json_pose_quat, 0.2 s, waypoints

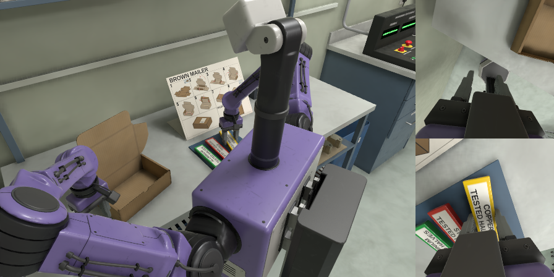R 400 -473 21, 0 0 -100, -58 -81 0, 44. L 423 221 177, -1 0 -100, -1 -100 0, 49. Base. Camera -123 469 856, 45 -65 -61, -83 -56 -1
{"right": {"position": [0.400, -0.473, 0.021], "rotation": [0.000, -0.952, 0.305, 0.000], "gripper": 0.044}, "left": {"position": [0.423, 0.221, 0.177], "rotation": [0.001, -1.000, 0.003, 0.003], "gripper": 0.049}, "base": [0.000, 0.000, 0.000]}

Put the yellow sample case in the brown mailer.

{"right": {"gripper": 0.034}}
